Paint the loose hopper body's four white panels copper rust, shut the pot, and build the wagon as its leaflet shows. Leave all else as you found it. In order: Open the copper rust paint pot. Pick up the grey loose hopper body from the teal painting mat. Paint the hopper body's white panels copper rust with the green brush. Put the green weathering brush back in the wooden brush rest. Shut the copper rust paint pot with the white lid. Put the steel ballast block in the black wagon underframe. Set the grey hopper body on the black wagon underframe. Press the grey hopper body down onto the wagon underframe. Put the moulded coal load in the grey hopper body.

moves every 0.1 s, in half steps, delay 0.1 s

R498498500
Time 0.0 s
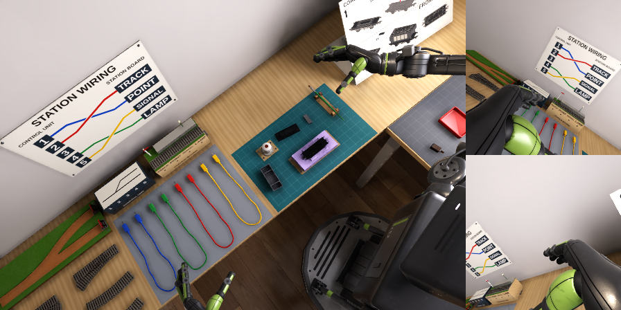C569 R534712383413526459454487588096t515488623i521606624m504606625r487607622l472604602e656688356 L451712250511537592598511484096t515512623i521394624m504394625r487393622l472396602e490770194

R498496500 L498496500
R500488500e500488500 L498486500e500488500
R500474500e500474500 L498474500e502476500
R500462500e500462500 L500464498e502464500
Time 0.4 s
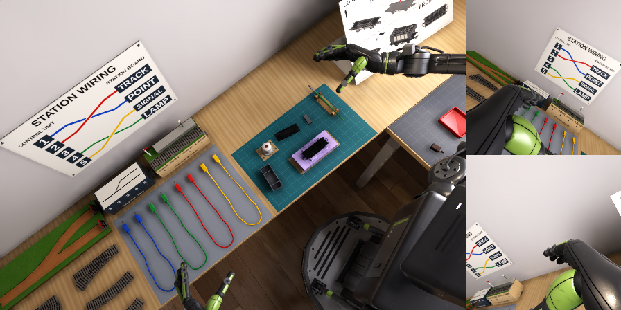C569 R534710383413526459454487588096t515488623i521606624m504606625r487607622l472604602e655687356 L451709250511537592598511484096t515512623i521394624m504394625r487393622l472396602e489769194

R498454500e498454498 L500456498e498458500
R498446498e498446496 L498446500e490448499
R498450498e498450498 L498450500e494452499
R498458500e500458500 L498458500e500458500
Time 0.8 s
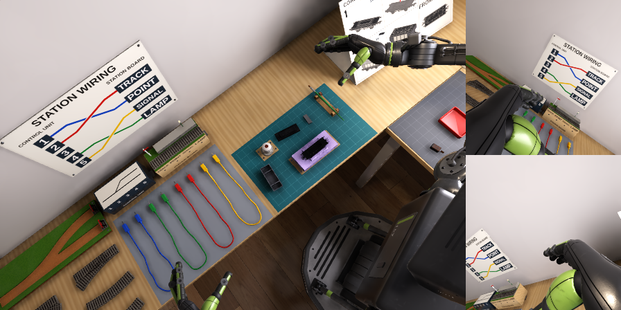C569 R534699383413526459454487588096t515488623i521606624m504606625r487607622l472604602e655677355 L450699250511537592598512484096t515512623i521394624m504394625r487393622l472396602e488760194

R500460500e500462500 L500460500e502460500
R500458500e500460500 L500460500e500460500
R500458500e500462500 L500462498e502462500
R498460500e500462500 L498460498e500460500
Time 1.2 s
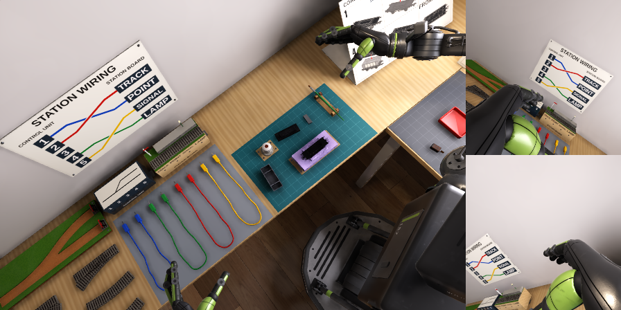C569 R534690383413526459454487588096t515488623i521606624m504606625r487607622l472604602e655668355 L451690251511537592598511484096t515512623i521394624m504394625r487393622l472396602e488751194

R498458498e500460500 L498458500e500460500
R500458498e500458500 L498458500e500458500
R500458500e500460500 L500460498e502460500
R500460500e500460500 L500460498e500460500
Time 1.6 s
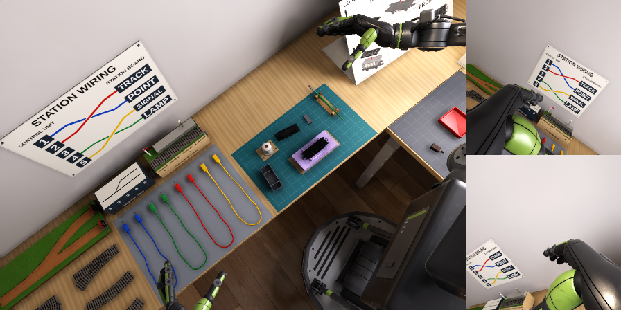C569 R534682383413526459454487588096t515488623i521606624m504606625r487607622l472604602e655659355 L450681250511537592598512484096t515512623i521394624m504394625r487393622l472396602e488742194

R500458500e500460500 L500458500e500460500
R500458498e500460500 L500460500e502460500
R498458498e500462502 L500460498e502460500
R498464498e500466504 L498464498e506464501
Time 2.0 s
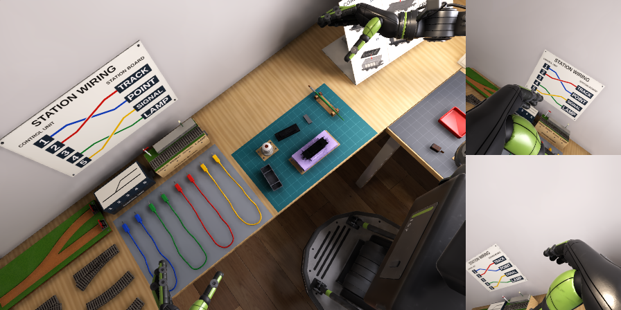C569 R534673383413526459454487588096t515488623i521606624m504606625r487607622l472604602e655650355 L451673251511537592598511484096t515512623i521394624m504394625r487393622l472396602e488733194

R500474500e502476504 L498474500e510472501
R500488500 L500488500e508486503
hold
hold
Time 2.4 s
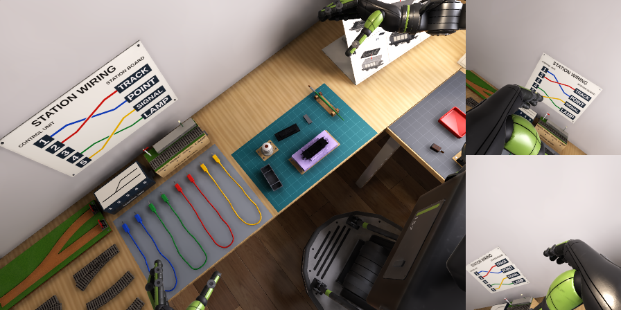C569 R534669384413526459454487588096t515488623i521606624m504606625r487607622l472604602e656645356 L450668251511537592598511484096t515512623i521394624m504394625r487393622l472396602e490727194

hold
hold
R500496498
B501501495
B502502482
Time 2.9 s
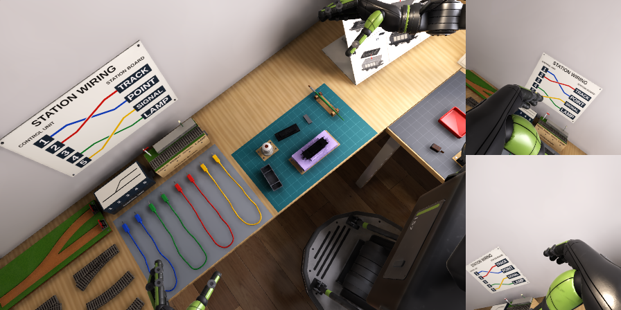C569 R534668383413526459454487588096t515488623i521606624m504606625r487607622l472604602e656645356 L450668251511537592598511484096t515512623i521394624m504394625r487393622l472396602e490727194

B503504466
B505505451
B506507440
B507507434
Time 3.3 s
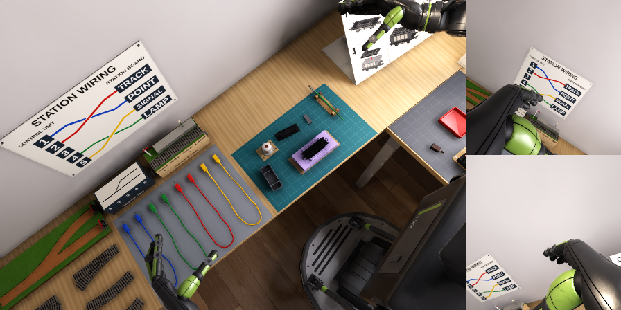C569 R548668387409526469465487593096t515488623i521606624m504606625r487607622l472604602e663645348 L449668265521537591596512473096t515512623i521394624m504394625r487393622l472396602e483727202

B507508431
B507508431
B506507436
B506506445
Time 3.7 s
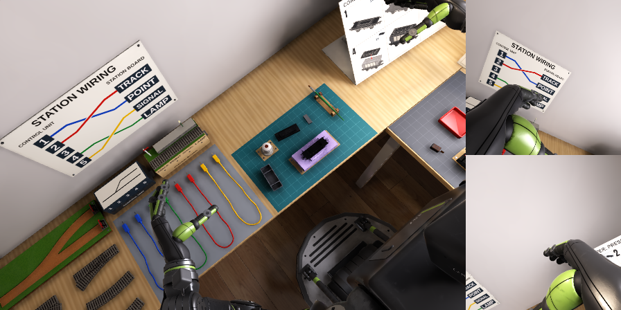C569 R571668390404526489485487598096t515488623i521606624m504606625r487607622l472604602e676645328 L450668291540537584588511454096t515512623i521394624m504394625r487393622l472396602e470727222

B505505457
B503503472
B501501488
hold
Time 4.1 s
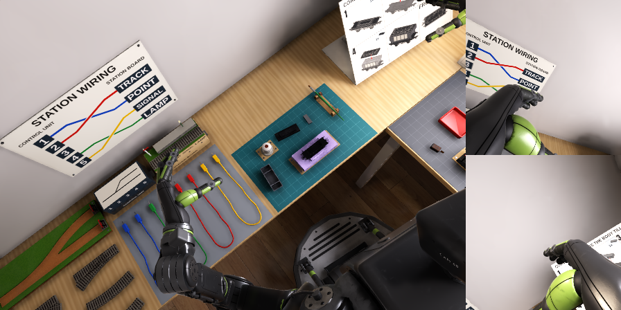C569 R585668390403526500496487599096t515488623i521606624m504606625r487607622l472604602e683645314 L452669305549537579582511444096t515512623i521394624m504394625r487393622l472396602e465727237

hold
hold
hold
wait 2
Li498500500m500512501r500507501l500501500
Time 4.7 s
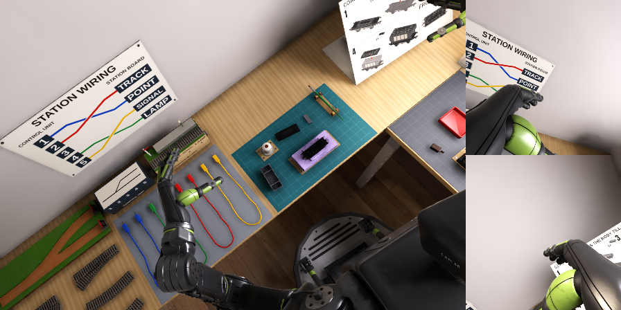C569 R585668390403526500496487599096t515488623i521606624m504606625r487607622l472604602e683645313 L453668305549537579582511444096t515512623i521394624m504394625r487393622l472396602e464727237

Li496500500m500543488r500533498l502518507
Li495500500m501558464r502561474l505549500
Lm502542455r502554453l507562474
Li498500500m502519466r504529453l505542454
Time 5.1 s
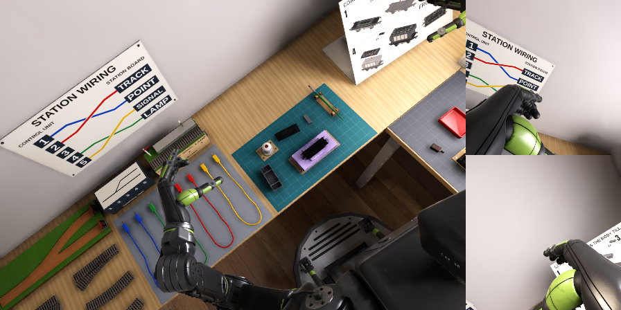C569 R585668390403526500496487599096t515488623i521606624m504606625r487607622l472604602e683645313 L453668305549537579582511444081t515512623i517394624m504438611r486432617l473419609e464727237

Lm501504486r502506473l503513462
Lm500502493r500501491l501500483
Lr500500495l501500494
Lm500500497l500500496
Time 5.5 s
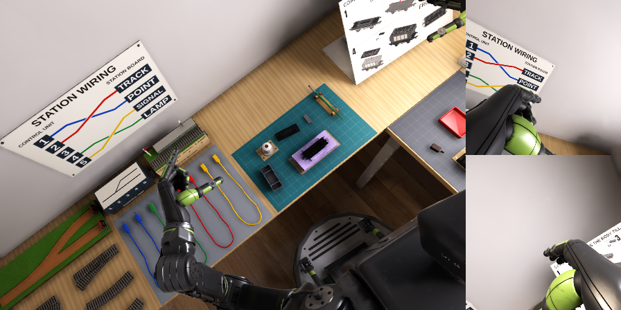C569 R585668390403526500496487599096t515488623i521606624m504606625r487607622l472604602e683645313 L453668305549537579582511444072t515512623i515395624m506456577r490460570l479461563e464727237

Ri501500500r500494501l500499500 Ll500500498
Ri502500500m501500500r500467498l502482507 Ll500500499
Rm502500500r502439474l505451500
Rm502500500r502446453l507438474
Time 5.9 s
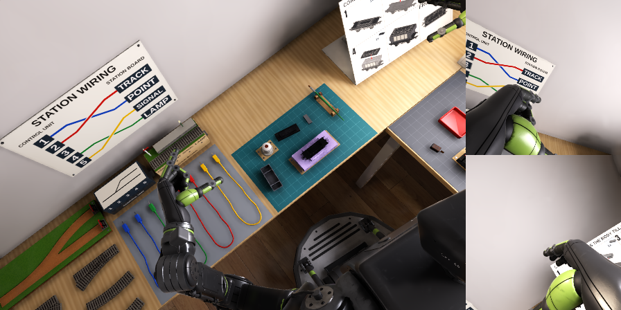C569 R585668390403526500496487599096t515488623i522605624m504606625r487595623l472599605e683645313 L453668305549537579582511444072t515512623i515394624m506456575r490460567l479461560e464727237

Ri501500500r504471452l505458454
Rr502493474l503487462
Rr500499492l501500483
Rr500500495l501500494
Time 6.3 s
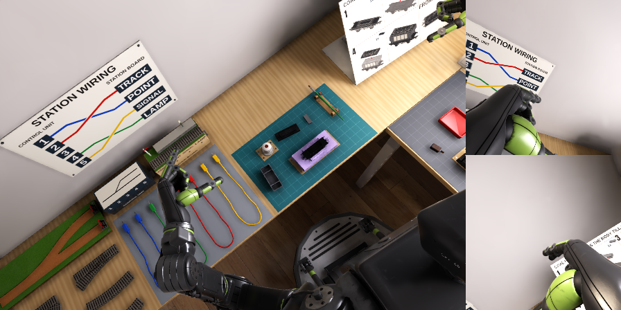C569 R585668390403526500496487599096t515488623i524605624m506606625r490540571l478539566e683645313 L453668305549537579582511444072t515512623i515394624m506456574r490460567l479461560e464727237

Rr500501496l500500496
R498506500500500498500l500500498
R494518501500498496500l500500499
R489532505501496494500
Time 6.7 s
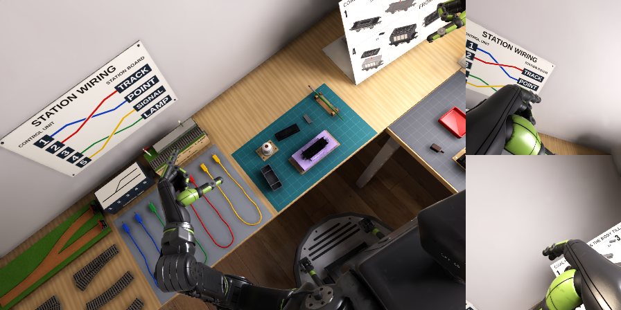C569 R585669390404527500496487599096t515488623i524605624m506606625r490540567l479539560e683645313 L453668305549537579582511444072t515512623i515394624m506456574r490460567l479461560e464727237

R485546509501496490500e499532528
R481560510501496486500e499546534
R475574510504494484500e496552538
R467586509504492482500e490554545
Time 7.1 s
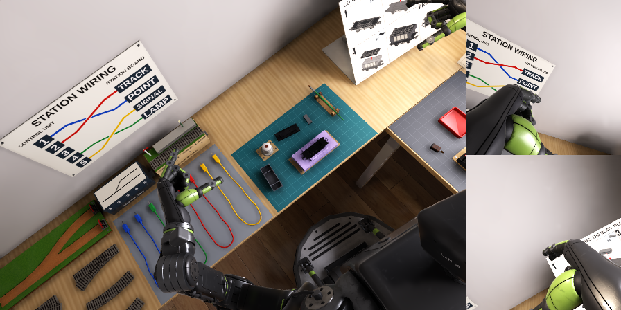C569 R581681391406535496491487599096t515488623i524605624m506606625r490540567l479539560e682654321 L453668305549537579582511444072t515512623i515394624m506456574r490460567l479461560e464727237

R459596506506492480500
R453602504508490479500
R444608499510488477500
R436614494512488475500
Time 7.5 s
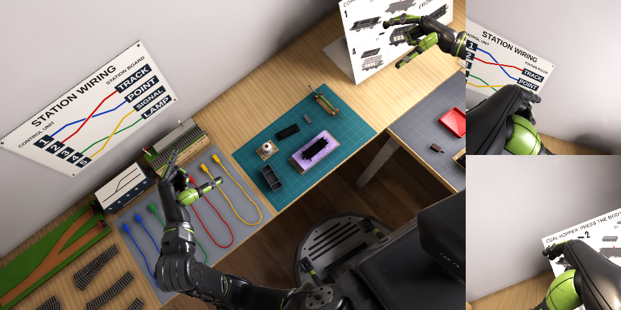C569 R574700393412546492483484597096t515488623i524605624m506606625r490540567l479539560e679665330 L453668305549537579582511444072t515512623i515394624m506456574r490460567l479461560e464727237

R427612489516488475500e453582554
R419608482520488478500e443582551
R410596475526486480500e435582546
R405592465528486483500e430582540
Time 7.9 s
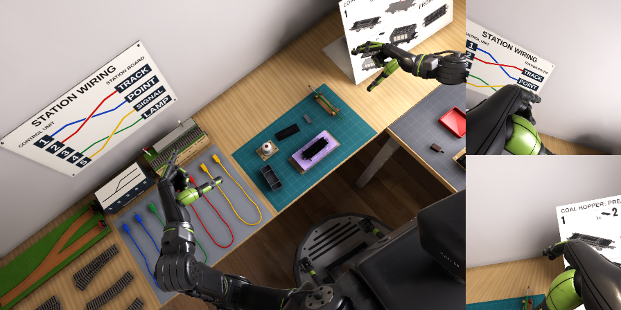C569 R559725391422562490470477593096t515488623i524605624m506606625r490540567l479539560e669683341 L453668305549537579582511444072t515512623i515394624m506456574r490460567l479461560e464727237

R397580458529484487500e425582533
R394564452531484489500e421576527
R395550444533486493500e418570518
R395534438534486497500e418562512
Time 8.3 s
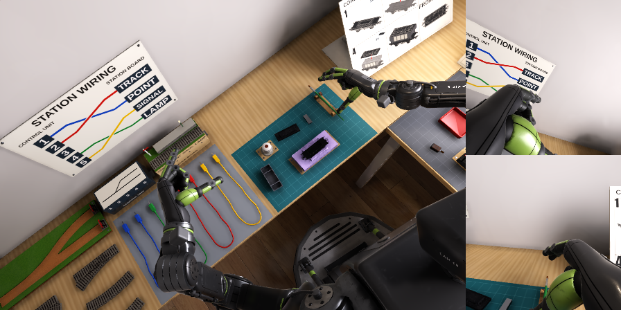C569 R537744382430571496457462582096t515488623i524605624m506606625r490540567l479539560e653701349 L452669305549537579582511444072t515512623i515394624m506456574r490460567l479461560e464727237

R400524432534484501500e419556506
R406510433534486505500e423548503
R412500431531488507500e426542499
R424492435527488509500e434536496
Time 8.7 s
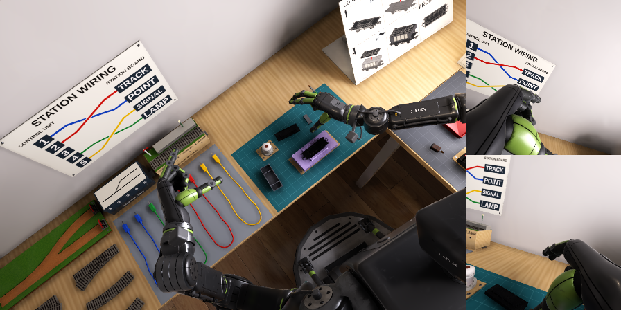C569 R515750369429570506449443564096t515488623i524605624m506606625r490540567l479539560e635713350 L452669305549537579582511444072t515512623i515394624m506456574r490460567l479461560e464727237

R435486440523490510500e444530493
R447486447519492510500e453522491
R460486456515492507500e463516492
R473488467510494505500e474512496
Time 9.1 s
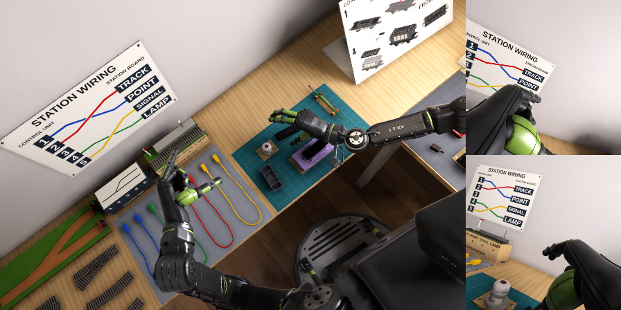C569 R500747356424563513449429549096t515488623i524605624m506606625r490540567l479539560e623719349 L452669305549537579582511444072t515512623i515394624m506456574r490460567l479461560e464727237

R486492479506498505500e484508496
R495494491
hold
hold
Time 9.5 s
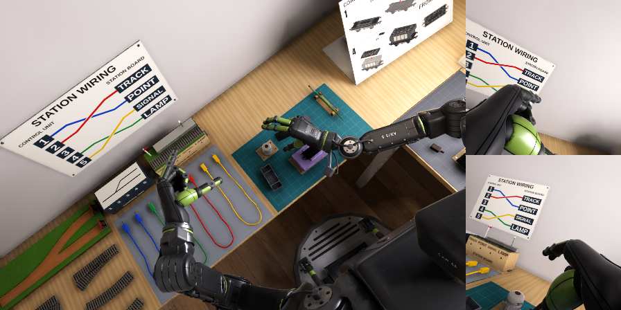C569 R495746351421560515451425544096t515488623i524605624m506606625r490540567l479539560e618721348 L452668305549537579582511444072t515512623i515394624m506456574r490460567l479461560e464727237

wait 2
R504496498
hold
R504496500
hold
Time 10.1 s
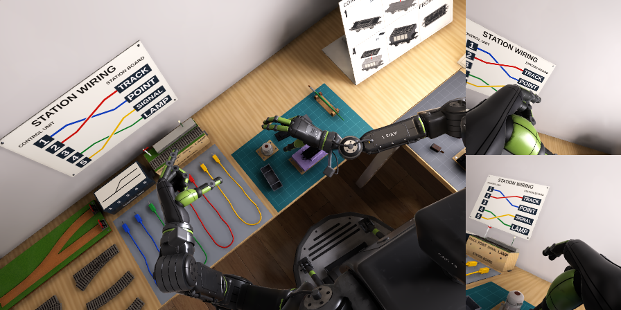C569 R495746351421560514451425544096t515488623i524605624m506606625r490540567l479539560e619721348 L452669305549537579582511444072t515512623i515394624m506456574r490460567l479461560e464727237

hold
R502498498
L504498502
L507502511500504502500
L512508523498510504500e498498498
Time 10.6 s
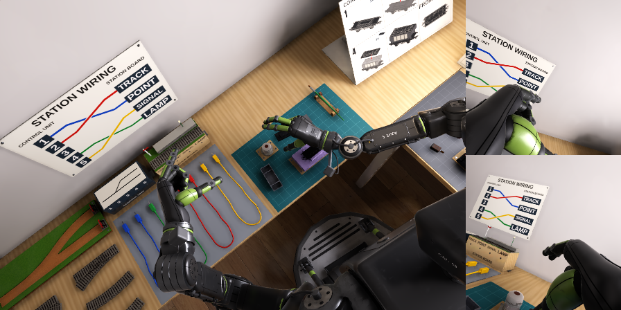C569 R496746351422560514451425544096t515488623i524605624m506606625r490540567l479539560e619721348 L452669305549537579582511444072t515512623i515394624m506456574r490460567l479461560e464727237

L515514538498514504500e496496496
L519524552495518506500e496498496
L526534563495522508500e496498498
L531546571495524508500e496496498
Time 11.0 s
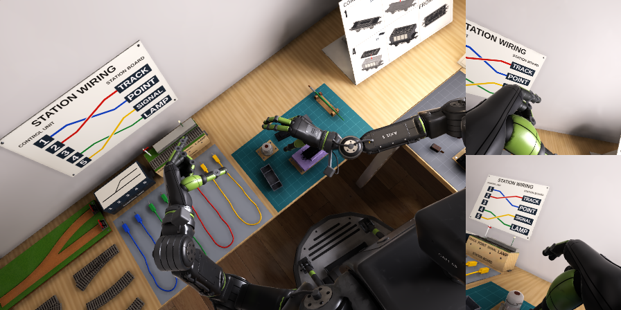C569 R496746351422560514451425544096t515488623i524605624m506606625r490540567l479539560e619721348 L456674314557541571574512434072t515512623i515394624m506456574r490460567l479461560e464727237

L537560576493526505500e496498496
L543576580491526505500e496496496
L545590577491524505500e499498494
L546604571491522505500e499498494
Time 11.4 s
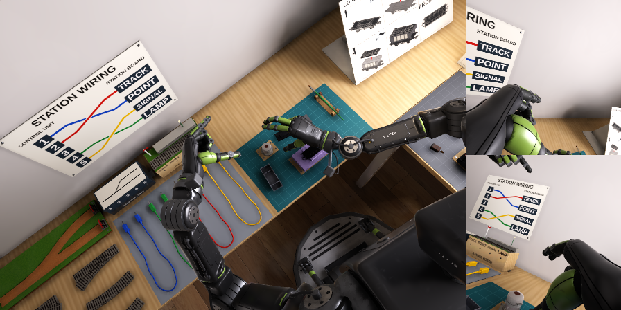C569 R496746351421560514451425544096t515488623i524605624m506606625r490540567l479539560e619721348 L464688331568547556559511420072t515512623i515394624m506456574r490460567l479461560e463726236

L546614561489520505500e497498492
L545622551489516505500e497498492
L543624538489512507500e499500492
L540624526489510507500e499500492
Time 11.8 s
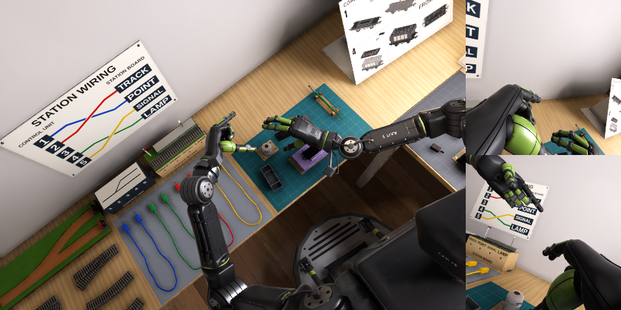C569 R496746351421560514451425544096t515488623i524605624m506606625r490540567l479539560e619721348 L473714343574553542546506412072t515512623i515394624m506456574r490460567l479461560e462725235

L535616513489510507500e499498494
L528602505489508507500e499498494
L522586498491504507500e499498494
L516564496493502505500e498500496
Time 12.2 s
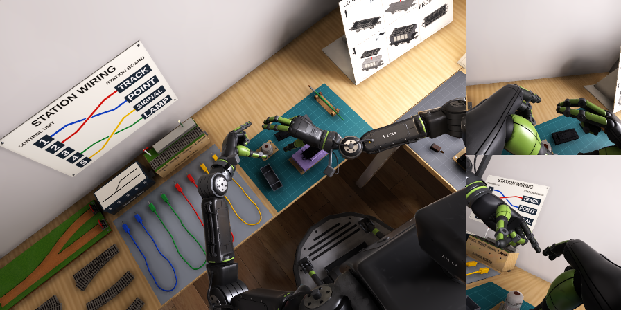C569 R496746351421560514451425544096t515488623i524605624m506606625r490540567l479539560e619721348 L480738346574559533540501408072t515512623i515394624m506456574r490460567l479461560e462725234

L511540495496502504500e498500498
L504518498
hold
hold
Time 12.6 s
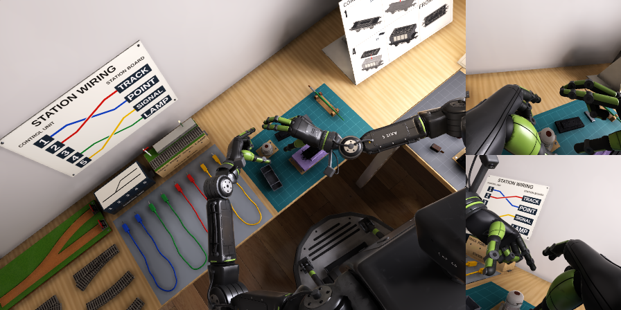C569 R496746351421560514451425544096t515488623i524605624m506606625r490540567l479539560e619721348 L481747345573561531539500408072t515512623i515394624m506456574r490460567l479461560e462725233

L502496498
hold
Rt500503501i500497501m500499500r500500499 L502500498t500497501i500502501r500499499
R502502500t500509503i500494502m500495501r500500498l500500498 L502502500t500491502i500508502m500500498r500499498l500500498
R500504500t500505501i500496501m500495500r499500500l501500500 L504504500t500496501i500504501m500501500r500500499l500500499
R500504500i500497501m500498500l501500500 L504504500t500494502i500506502m500500499
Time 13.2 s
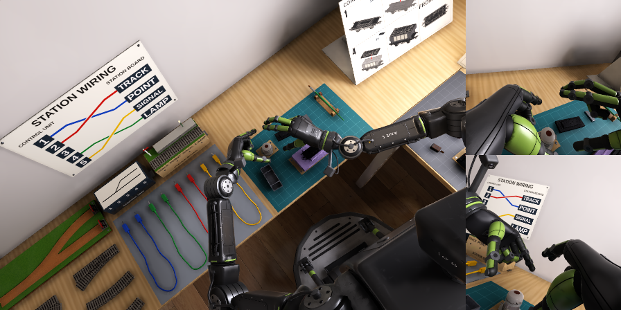C569 R496746352422560514451425544094t515493625i524601626m506603626r490540565l479539559e619721348 L482747345573561531539500408063t515507625i515402626m506456573r490459565l479461559e462726233

R500502498t500505501i500496500m500497500r500500499l500500499 L502506500500502500500t500499500i500499499m500500501r500500501l500500501
R500504498t500501500i500500499m500499500r501500500l500500501 L502504500t500495501i499500500m500499500
R498504500t500506501i500499500m500497500r500500499l500500499 L502504500t500498499i500498499m500500501
R500504500t500502499i500498499m500496499r500500501l500500501 L502504500t500501500i500499500
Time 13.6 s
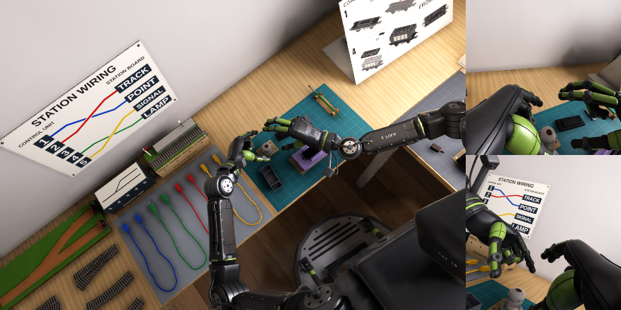C569 R495747351422560514451425544088t515497625i524598626m506600626r490540565l479539559e619722347 L482748345573561530538500408058t515503625i515403626m506456574r490460566l478461560e463726233

R500502500i500496500m500496500 L502506500t500497501i500505501m500500499r500500499l500500499
R500502500t500501499m500495500 L502504500t500497500i500498499m501500500r499500500l501500500
R498504500t500504500i500496500m500495500 L502504498t500493499i500504498m500500501r500500501
R500504498t500505500i500496500m500495500 L502506498i500502498m500500501r500500501
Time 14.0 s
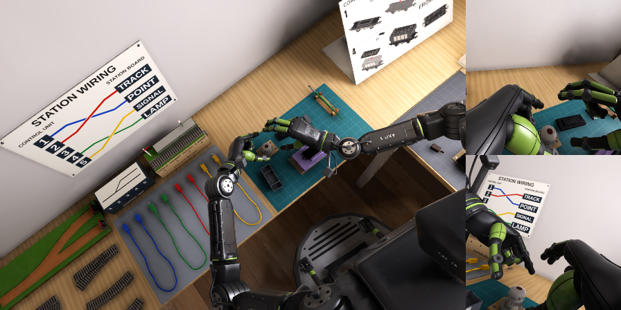C569 R495749352421560514451425544080t515500624i524595626m506595625r490540566l478539560e618723347 L482750346573561530538500408053t515500626i515407627m507456574r490460566l479461559e463726234

R500504498t500505500i500496500m500495500 L502506500t500500499i500504498
R500504500t500504500i500496500m500495500 L504504500500502502500t500497500
R500504500t500505500i500496500m500495500 L504504500t500495500i500504500
R500502500i500496500m500495500 L502504500i500505500
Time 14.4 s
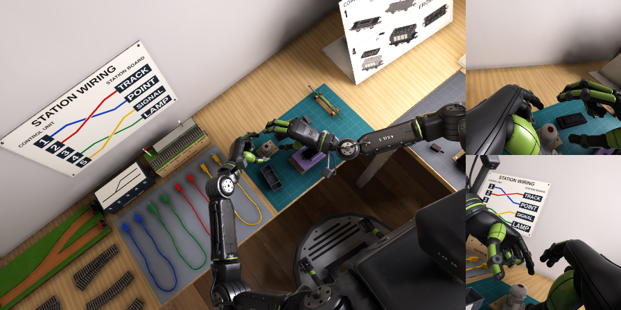C569 R494750352421560515451425544069t515505624i524589626m506588625r490540566l478539560e617723346 L482752346573562529537500407047t515496625i515411625m506456575r490460566l479461560e464727234

R500502500t500504500i500496500m500495500 L502504500t500496500i500505500
R500504498500500498500t500504500i500496500m500495500 L502504500t500496500i500504500
R498504498t500504500i500496500m500495500 L504504500i500505500
R496506500t500504500i500495500 L504506500t500496500
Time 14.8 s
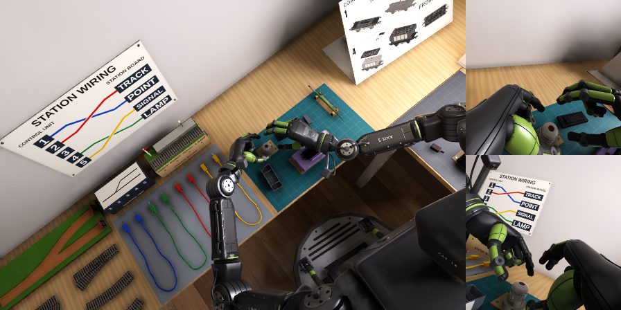C569 R494751352422561514450425544057t515511624i523584626m506581625r490540566l478539560e617724346 L482753346573562529537500407037t515490625i515418625m506456575r490460566l479461560e464727234

R494508499t500501500i500499500m500499500 L504506500t500496500i500505500
R488512499t500506500i500497500m500497500r500500499l500500499 L502506500i500504500
R488510499t499500500i500499500m501500500r499500500l501500500 L504508500t500497500i500504500
R494504499t500507499i500496499m500496499r500500499l501500499 L508514503t500496500
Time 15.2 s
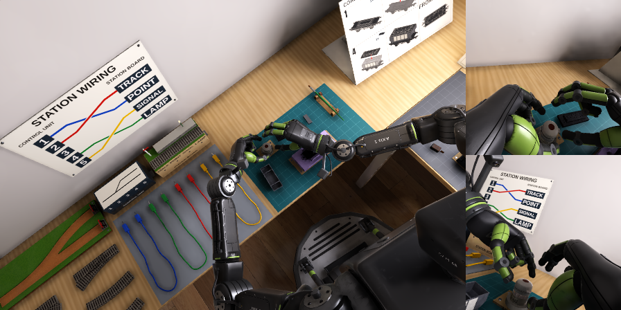C569 R492754352422561514450425544050t515515624i523581626m506579625r490540566l478539559e615725345 L483755346573562529537500407031t515486624i515423625m506456575r490460566l479461560e465728234

Rt500499500i500499500m500501500r500500501l501500500 L512520503t500496500i500503500
L514522503t500496500
R502498498l500500501 L512516503i500503500m500500499r500500499
Lt500492499i500509499m500500498r500500498l500500498
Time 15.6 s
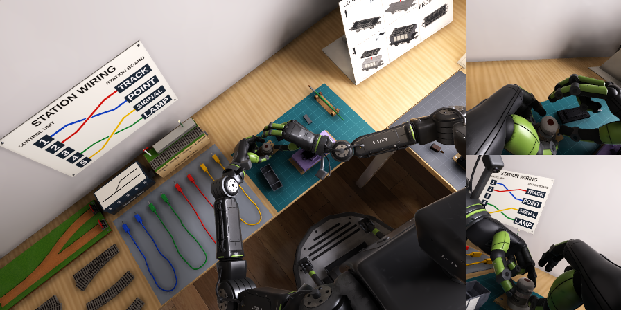C569 R491754352422561514450425544049t515515624i523579625m506579625r490540566l479539559e614725344 L485759347573562529537500407025t515482625i515426625m506456575r490460566l479461560e467730235

Lt500497500i500503500m500500499r500500499l499500500
Lt500491499i500508499m500500498r500500498l500500498
Lt500497500i500503500m500500501r500500501l500500501
Lt500497500i500504500
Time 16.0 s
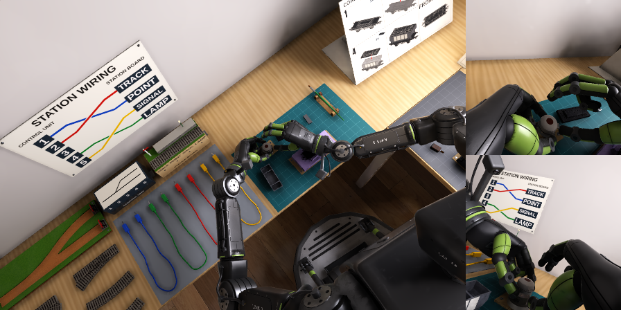C569 R491754352422561514450425544050t515515624i523579626m506579625r490540567l479539560e614725344 L485760347573562529537500407015t515475624i515433625m506456572r490460564l478461558e467730236

Lt500498500
Lt500490498i501509498m500500498r500500498l500500498
L502498498t501484496i502516495m500500497r500500497l501500497
Lt501483495m500500497r500500497
R498498500 L502504498t502482495i503518494m500500497r500500497l501499497
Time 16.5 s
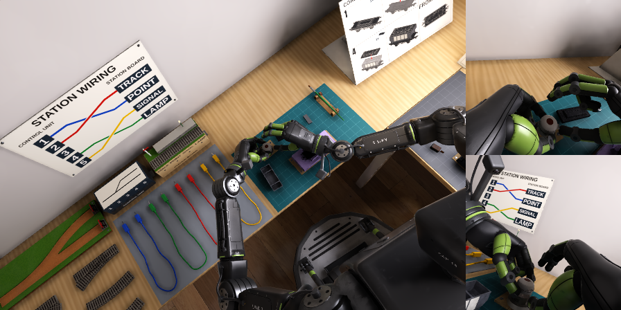C569 R491754352422561514450425544050t515515624i523579626m506579625r490540567l479539560e614725344 L485760347573562529537500407013t515473624i515435625m506456571r490460563l479461557e467730236

R494498499 L502512498m500500497r500500497
R494496499 L502516498498502500500m500500497r500500497l500499498
R496498500 L504518498t500482495m500500497r500500497l500500498
R496498502
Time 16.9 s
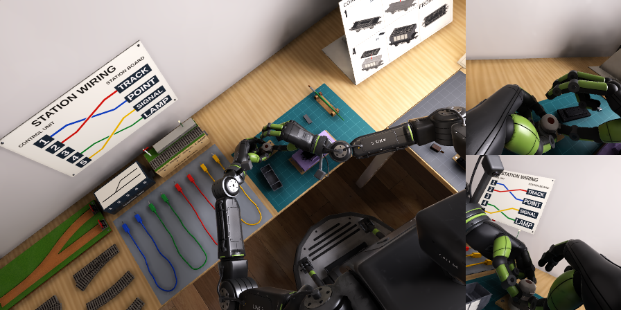C569 R490754352422561515450425544050t515515624i523579626m506579625r490540567l479539560e613726344 L485761347573561529537500407012t518473624i517435625m507456568r490460560l479460554e468730236

R494496499 Lt498482495m500500497r500499498l500499498
R494492499
R494488499 L508514499
R496484500e495490510 Lm500499498r499499498l500499499
